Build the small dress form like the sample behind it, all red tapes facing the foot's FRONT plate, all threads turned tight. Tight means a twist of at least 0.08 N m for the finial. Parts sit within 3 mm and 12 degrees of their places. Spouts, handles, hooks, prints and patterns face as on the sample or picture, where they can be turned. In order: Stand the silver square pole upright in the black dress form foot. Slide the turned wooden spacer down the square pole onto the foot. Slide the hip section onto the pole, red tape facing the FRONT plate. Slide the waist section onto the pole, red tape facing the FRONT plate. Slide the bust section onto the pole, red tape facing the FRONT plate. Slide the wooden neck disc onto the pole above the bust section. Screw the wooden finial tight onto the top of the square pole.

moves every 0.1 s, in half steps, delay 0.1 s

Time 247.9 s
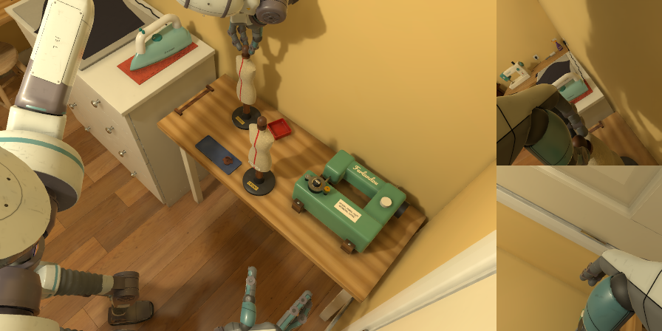C559 R521727303541488590591499458119t521486652i530630654m506630655e389800223 L503703485500600499571500429018t522463653i533427655m509422654e414616453

L500500500500524500500e475504514
L500502500500544498500
L500502500500550498500
L498502498500550500500t500491498m500505499
L500502498500548500500t500490497i499503499m500505498
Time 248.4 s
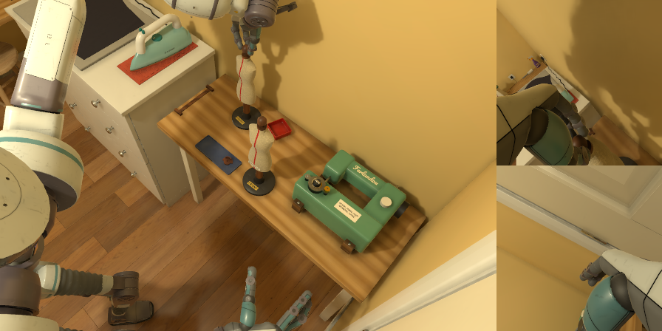C559 R521726303541488590591499458119t521486652i530630654m506630655e389799223 L504703485500600499546499411018t522463653i534427654m509422654e407617456

L502502500500550500500
L500504500500566498500m500506498
L498502500498584498500t499490498
L496502500498592500500
L496504500500592498500
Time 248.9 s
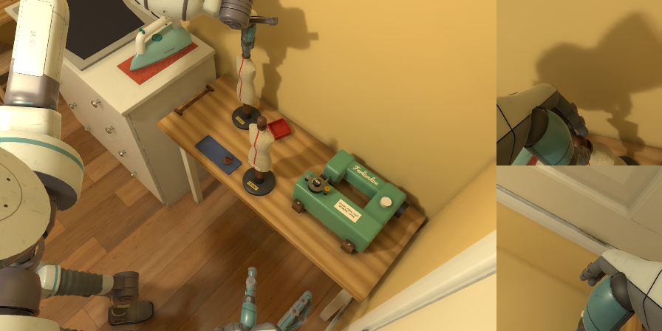C559 R521727303541488590591499459119t521486652i530630654m506630655e389799223 L504703484499600499484499401017t522462653i534427654m509423654e389623464

L498504498498592498500
L500506498498590500500e421588537
L500506500498586500500
L498506502498580498500
L498506502498572498500
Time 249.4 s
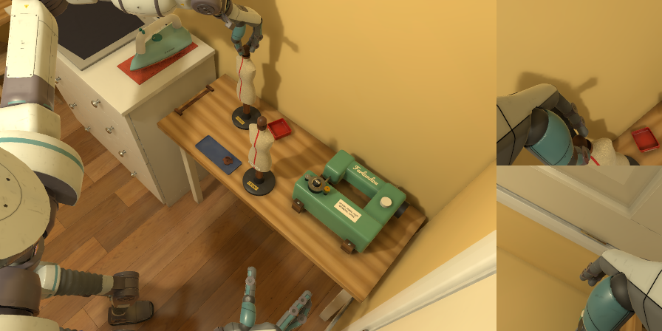C559 R521726303541488590591499458119t521486652i530630654m506630655e389800223 L504703483499600500416499446017t522462653i534427654m509423654e368644475

L498506504498564500500
L500506502498546500500t499495499i500502500m500503499
L500506502496522500500t500501500i500501500m500501500
L500506502498492502500i500499500m500499500
L500506500498460502500
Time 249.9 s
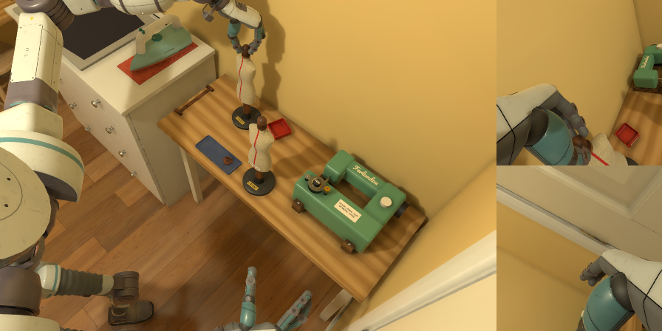C559 R521727303541488590591499458119t521486652i530630654m506630655e389800223 L504703484500600500401500484019t522464653i534427654m509422654e364659479

L500502500498436502500t500500499i500498500m500499500
L500498500500426500500t500501500i500498500m500499500e517436483
L502498500502424500500t500505500i500494500m500495500e531444484
L502500500502420500500t500508500i500489500m500491500
L502500500500414500500t500505500m500493500
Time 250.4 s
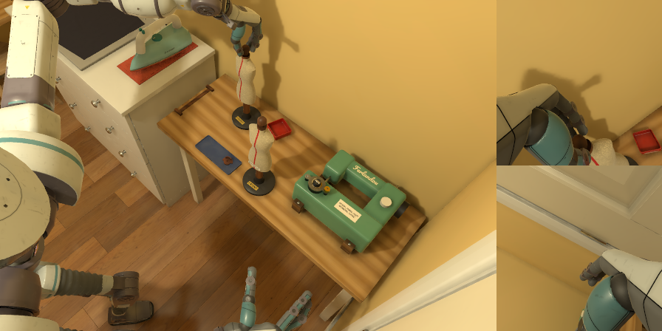C559 R521727303541488590591499458119t521486652i530630654m506630655e389800224 L503704484499600499429499430027t522467653i534422654m509418655e368645475

L502496500500408500500i500493501m500497500
L502498500502402502500
L502498500502398502500i500499500
L502500502500396502500
L500500502500398502500t500496500i500504500m500503500
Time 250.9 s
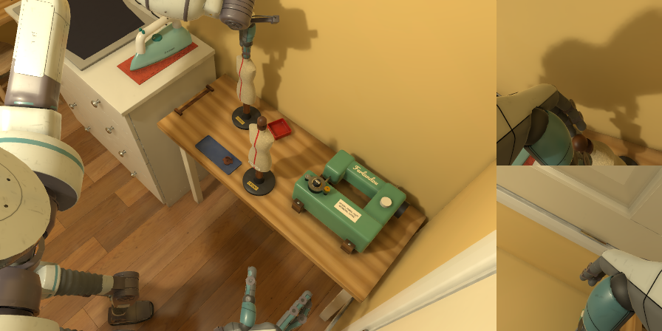C559 R521727303541488590591499458119t521486652i530630654m506630655e389800224 L503703485501600499510499401037t522471653i534414655m509413655e390623464

L500500500500414502500t500495500i500505500m500505500
L500498500500436502500t499495500i500505500m500505500
L498498500500466502500t499496500i500506500m500505500
L498498500t500496500i500505500m500505500
Lt500496500i500505500m500505500
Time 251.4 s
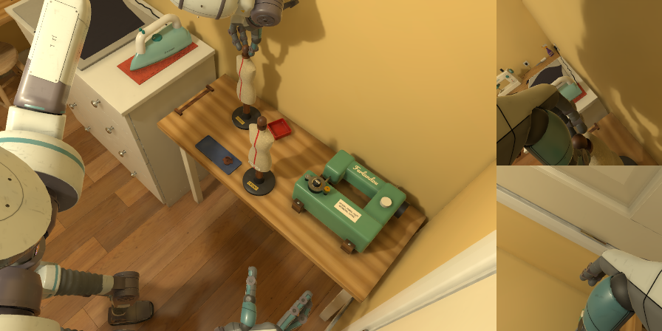C559 R521727303541488590591499458119t521486652i530630654m506630655e389800224 L503703485501600499564499423025t521465653i534421655m509419655e411617455

L500500500500504500500t500496500i500506500m500505500
Lt500501500m500501500
Lt500497499i499501499m500502499
Lt501492498i499501499m500503498
Lt501489497i499502499m500504498
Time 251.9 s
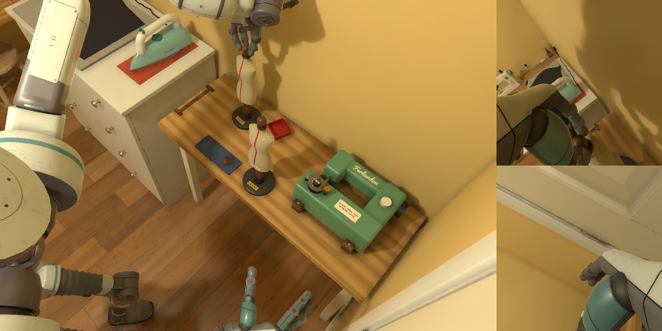C559 R521727303541488590591499458119t521486652i530630654m506630655e389800223 L503703485501600499562499422020t521464653i534425655m509423655e411617455

Lt501492498
hold
L500500500500508500500
L500500500498532502500
L500502500498560502500
L498502500500586500500t500492498i499504499
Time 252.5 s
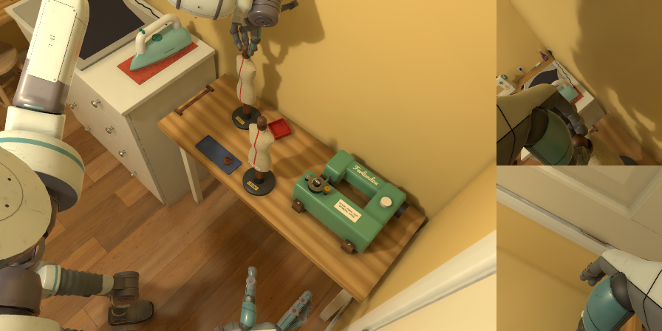C559 R521727303541488590591499458119t521486652i530630654m506630655e389800223 L503703485500600499554499416019t522462653i534424655m509423654e408617456

L496504500500600498500t500490498m499505499e386544557
L496504500500602498500i499505498m499505498
L498504502500598498500
L500506500498594498500
L500506500498592498500e411582538
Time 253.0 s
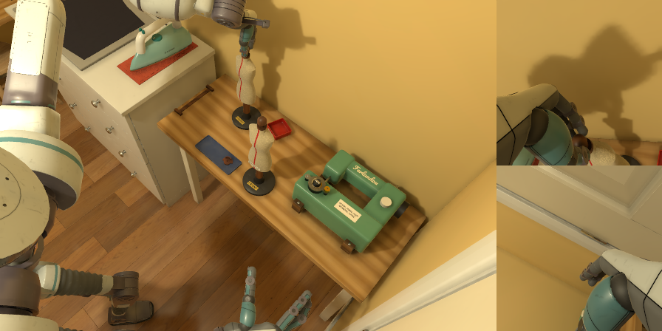C559 R521727303541488590591499459119t521486652i530630654m506630655e389799223 L503704485498600499470499405018t522462653i533425654m508423654e382629469

L500506500498586498500
L498506502498580498500
L500506502498578498500
L500506502498572498500
L500506502498564500500t500492498i500503499m500504499
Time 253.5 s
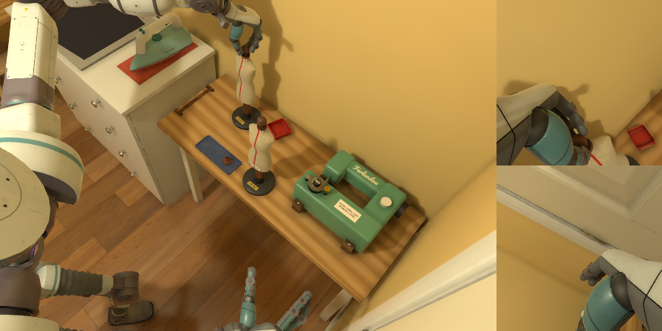C559 R521726303541488590591499459119t521486652i530630654m506630655e389800223 L503704484499600500411499455018t522462653i533425654m508423654e365650477

L502506502498542500500t500497500i500501500m500501500
L502506502498514500500t500501500i500499500m500499500
L500504500500478500500
L500502498500448502500t500501500i500499500m500499500
L500498498500432500500i500499500m500499500e513454489
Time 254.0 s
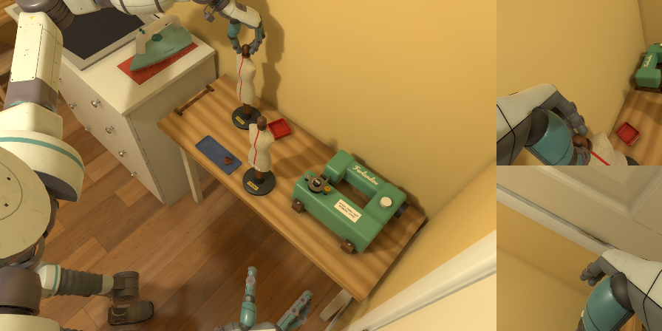C559 R521727303541488590591499458119t521486652i530630654m506630655e389800223 L503704485499600499402499478021t522464653i534424654m508422654e364657479

L502498498500426500500t500502500i500497500m500497500
L502500500500422500500t500506500i500493500m500494500
L502498500502420500500t500507500i500491500m500493500
L502496498502416500500t500505500
L502496498502410502500
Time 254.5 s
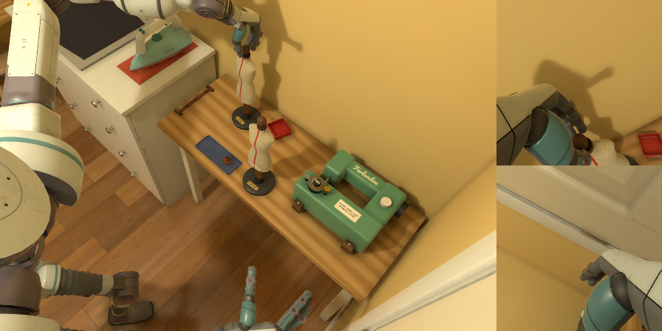C559 R521726303541488590591499458119t521486652i530630654m506630655e389800224 L503704485500600498439499421032t521469654i534417654m508416654e371640474

L504498500500406502500
L504500500500402502500
L502498502500396502500m501500500
L502498500500400502500t500495500i500502500m501503500
L502498498500418504500t500493500i500504500m500505500e591486464
